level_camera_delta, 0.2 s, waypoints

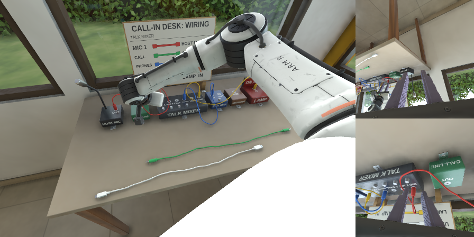R -97 431 520, 13 71 69, -97 -5 23, 32. L -490 337 17, 13 57 81, -99 0 16, 32. Base. Head -33 46. Camera 532, 0 72 69, 100 0 0

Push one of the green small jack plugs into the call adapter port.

R489487437503506548500 L500500500500499500500 B500500500 E500500
